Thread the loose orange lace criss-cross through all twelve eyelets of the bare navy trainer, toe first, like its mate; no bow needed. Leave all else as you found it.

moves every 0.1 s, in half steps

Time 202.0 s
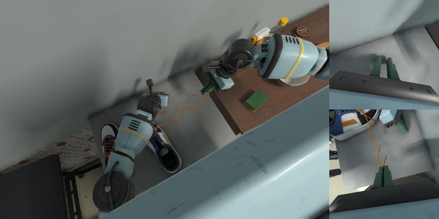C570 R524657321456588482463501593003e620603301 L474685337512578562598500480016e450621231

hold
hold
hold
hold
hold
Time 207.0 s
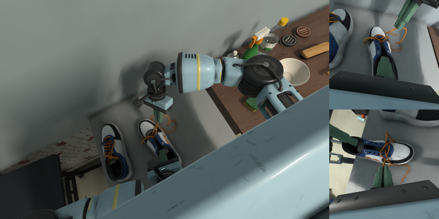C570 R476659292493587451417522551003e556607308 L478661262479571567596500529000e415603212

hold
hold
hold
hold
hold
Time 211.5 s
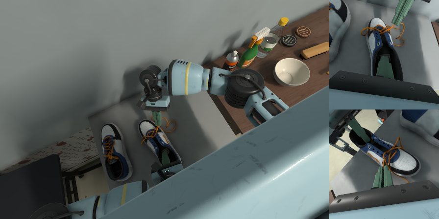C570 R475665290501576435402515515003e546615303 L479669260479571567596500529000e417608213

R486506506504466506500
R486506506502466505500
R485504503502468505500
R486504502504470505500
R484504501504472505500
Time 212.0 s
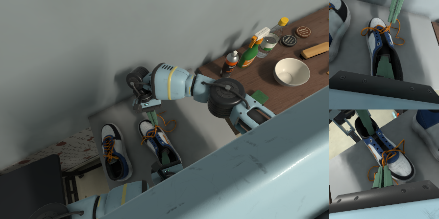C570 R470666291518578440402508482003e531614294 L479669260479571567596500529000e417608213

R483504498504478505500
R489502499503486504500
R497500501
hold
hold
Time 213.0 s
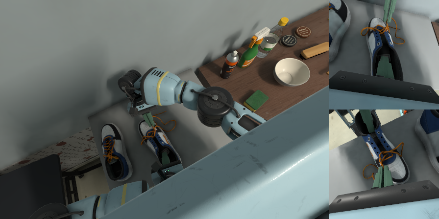C570 R467667290522579443404506472003e524613288 L479669260479571567596500529000e417608213

hold
hold
hold
R499500493
R501498489
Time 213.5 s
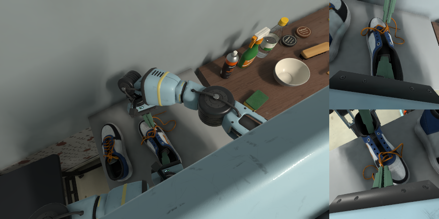C570 R467667289522579443404506472003e525613289 L479669260479571567596500529000e417608213

R502498488503500499500
R505498489506500501500
R505500489505500503500
R507500490505500503500
R505500489506500501500
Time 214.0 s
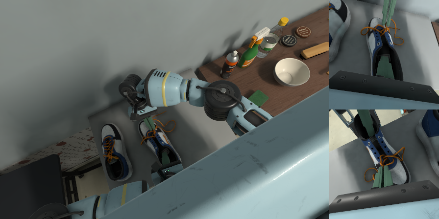C570 R468667286521582446404507472003e530613294 L479669260479571567596500529000e417608213

R505500489506500501500
R504500493
hold
hold
hold
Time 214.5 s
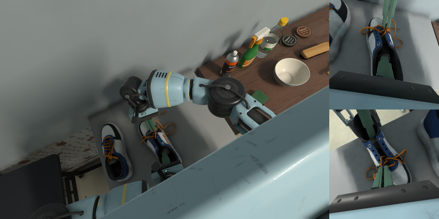C570 R469667284521584449404507472003e532613295 L479669260479571567596500529000e417608213

hold
hold
R499498506504500502500
R498494512508500502500
R497492514512500504500e505480507
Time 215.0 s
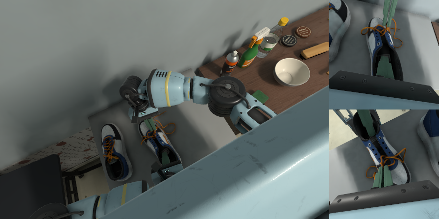C570 R469666285520585451404507472003e533612296 L479669260479571567596500529000e417608213

R498494512512498504500
hold
R499500502502500501500 L500502500
hold
hold
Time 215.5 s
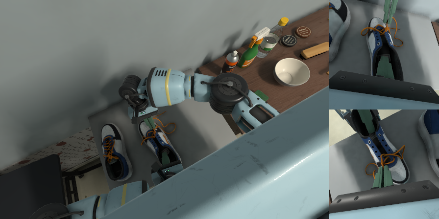C570 R468665287519588456404507472003e533609297 L479669260479571567596500529000e417608213

hold
R501500498506500501500
R503502495510500503500
R504502493512500504500
R503502495510500503500
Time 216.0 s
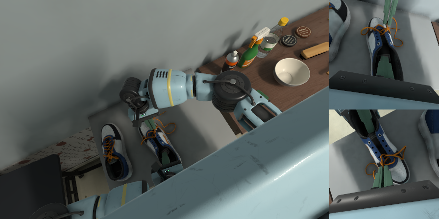C570 R469666286518590460404507472003e535608298 L479669260479571567596500529000e417608213

R503500495510500503500
R501502494508500502500
hold
R501500498502500501500
hold
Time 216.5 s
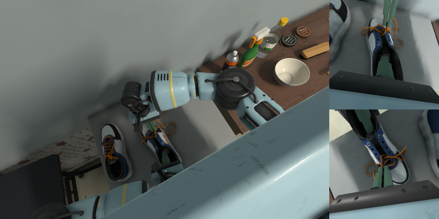C570 R469666285516593467404507473003e537607299 L479669260479571567596500529000e417608213

hold
hold
R500500504495504497500
R502498510489508495500
R503498513485512494500
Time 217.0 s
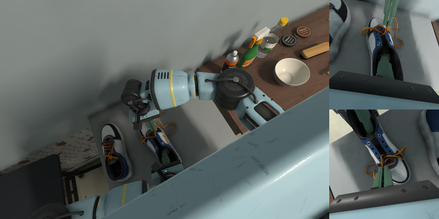C570 R469666286516591463403507475003e537608299 L479669260479571567596500529000e417608213

R503498511485516494500
R505500512485520494500
R504502513485524494500
R508502511483528494500
R511500505482530495500
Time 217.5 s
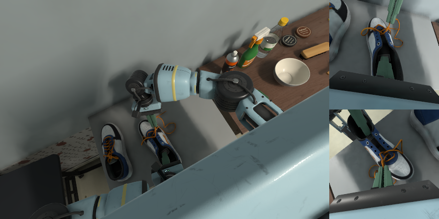C570 R470666289512584447401510494003e538611299 L479669260479571567596500529000e417608213

R515500501482530495500
R516502499482530495500
R514500498482530495500
R515502497482532495500
R514504494481532497500
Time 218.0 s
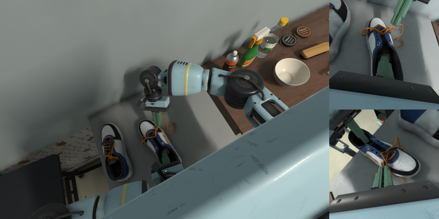C570 R474666289498574433403516520003e548616303 L479669260479571567596500529000e417608213

R514506491484528496500
R507504495490516497500
R503500499496506500500
hold
hold
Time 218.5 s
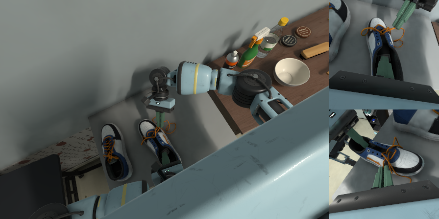C570 R476666288490568428407519531003e555619305 L479669260479571567596500529000e417608213

R495502502499484502500
R489502503498468504500
R485500503497462505500
R487500503499462506500
R492500503501462507500
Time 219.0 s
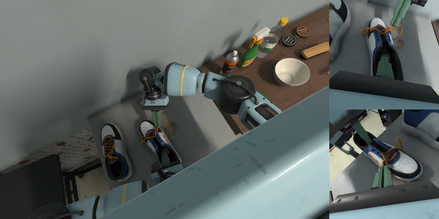C570 R473667289506567426401516507003e540618299 L479669260479571567596500529000e417608213

R493500501502464510500
R493500501504468518500
R493500501505472525500
R493500501506474528500
R494500499506474528500
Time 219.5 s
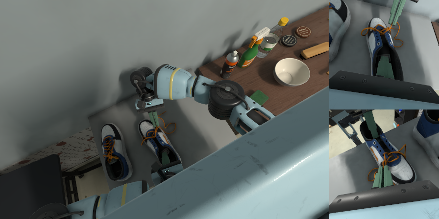C570 R472667289514571431402501481003e534616295 L479669260479571567596500529000e417608213

R494498499506474528500
R495498502506474528500
R493498501506474528500
R493498501506474528500
R493498501506476528500
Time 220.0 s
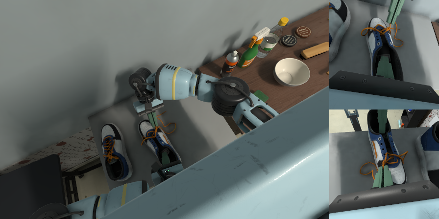C570 R470666289510578438414476455003e537616298 L479669260479571567596500529000e417608213

R494498499504476527500
R494498499501474528500
R494498499497472528500
R495500497495472527500
R495500497498472526500
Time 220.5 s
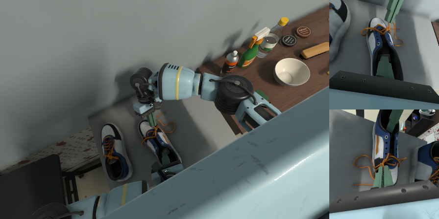C570 R468666289504580440436456437003e540617299 L479669260479571567596500529000e417608213

R495498497498472526500
R493498496495472527500
R495500497495474527500
R495498497496476525500
R498498499499484515500
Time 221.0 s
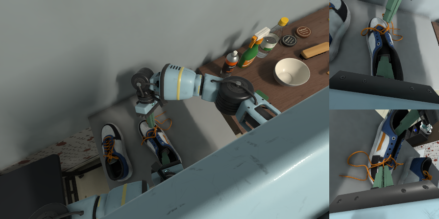C570 R467665288500579438467442426003e541618299 L479669260479571567596500529000e417608213

hold
R500502500
hold
hold
R495500497501500498500e489506495
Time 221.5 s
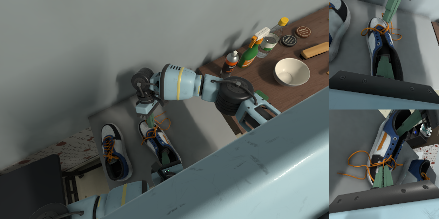C570 R467665288500579438470441425003e541619299 L479669260479571567596500529000e417608213

R492502494500498496500e480510485
R493504492500498496500e481508488
R497502492502498496500e489504495
R501500489
R504500488
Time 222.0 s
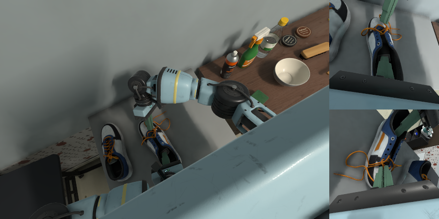C570 R466666286503579439469443424003e538620297 L479669260479571567596500529000e417608213

R507502490
R507502490
R505500494498500499500
hold
hold
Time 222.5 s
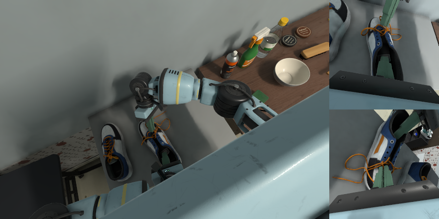C570 R467666284503579438469442425003e540621298 L479669260479571567596500529000e417608213

hold
R498496508
R500492513500502500500
R503494513502510492500
R507500508502520483500
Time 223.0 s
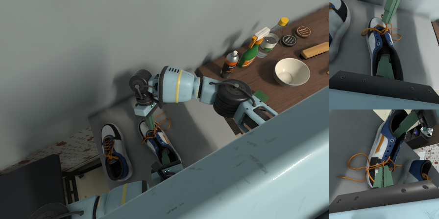C570 R467665286503579439465443425003e539620298 L479669260479571567596500529000e417608213

R507500504499528479500
R508500502500530478500
R508500502501530476500
R508500502501530476500
R507500504500532478500
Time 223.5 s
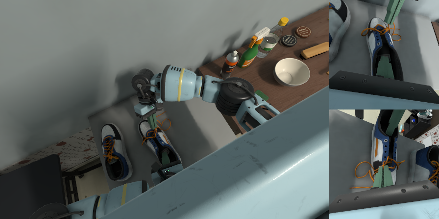C570 R469665287503579438433456440003e541620299 L479669260479571567596500529000e417608213

R509500505500530478500
R510500503501530476500
R508498502501530476500
R508500502500530478500
R508500502500530478500
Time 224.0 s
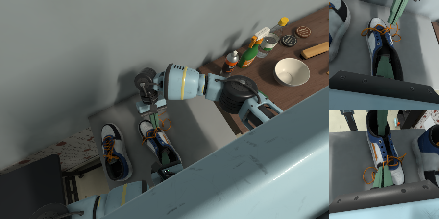C570 R471665287503579438413472460003e544620300 L479669260479571567596500529000e417608213

R508500502501530476500
R506500501501530476500
R506500501500530478500
R505500503502530479500
R504500502502530479500
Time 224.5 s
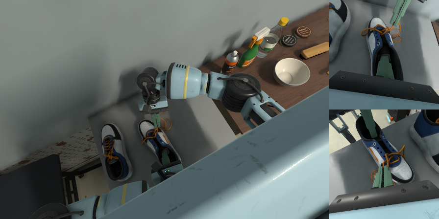C570 R473665288503579439401495489003e546619302 L479669260479571567596500529000e417608213

R503498499502530479500
R505498498502532479500
R505498498502532479500
R504498497502532479500
R504496497502530479500e508488506
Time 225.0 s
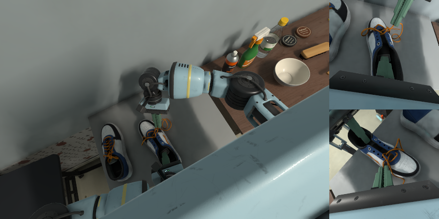C570 R474664287501580440403515518003e549618303 L479669260479571567596500529000e417608213

R505496496502530479500
R505496494502532479500
R505496494503532477500
R505494496503532477500
R504494493502530479500
